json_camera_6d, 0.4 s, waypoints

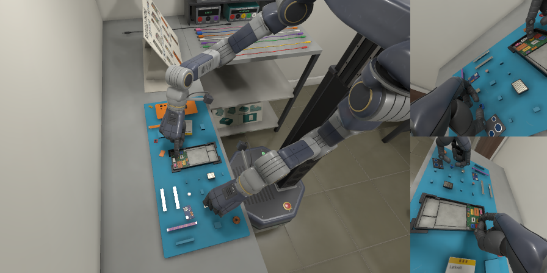R -97 11 822, 0 45 89, -27 86 -44, 0, tips 33 78 94, 29 111 121, 5 40 64, -10 37 59, -22 38 55. L 44 212 708, -5 57 82, 94 -25 23, 6, tips 17 -32 106, 18 -62 108, 7 -44 74, -10 -40 66, -22 -39 59. Base. Camera 1518, 5 -57 -82
{"right": {"position": [-0.097, 0.011, 0.822], "rotation": [0.962, 0.244, -0.119, -0.271, 0.858, -0.437], "gripper": 0.000, "thumb": [0.033, 0.078, 0.094], "index": [0.029, 0.111, 0.121], "middle": [0.005, 0.040, 0.064], "ring": [-0.010, 0.037, 0.059], "little": [-0.022, 0.038, 0.055]}, "left": {"position": [0.044, 0.212, 0.708], "rotation": [-0.337, -0.784, 0.521, 0.940, -0.249, 0.233], "gripper": 0.006, "thumb": [0.017, -0.032, 0.106], "index": [0.018, -0.062, 0.108], "middle": [0.007, -0.044, 0.074], "ring": [-0.010, -0.040, 0.066], "little": [-0.022, -0.039, 0.059]}, "base": [0.000, 0.000, 0.000]}

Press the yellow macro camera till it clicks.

{"right": {"position": [-0.094, -0.006, 0.798], "rotation": [0.962, 0.250, -0.113, -0.274, 0.875, -0.398], "gripper": 0.000, "thumb": [0.033, 0.078, 0.095], "index": [0.029, 0.109, 0.121], "middle": [0.005, 0.040, 0.064], "ring": [-0.010, 0.037, 0.059], "little": [-0.022, 0.037, 0.055]}, "left": {"position": [0.043, 0.215, 0.714], "rotation": [-0.336, -0.785, 0.521, 0.940, -0.249, 0.232], "gripper": 0.006, "thumb": [0.018, -0.033, 0.107], "index": [0.018, -0.061, 0.108], "middle": [0.007, -0.044, 0.074], "ring": [-0.010, -0.040, 0.065], "little": [-0.022, -0.039, 0.059]}, "base": [0.000, 0.000, 0.000]}
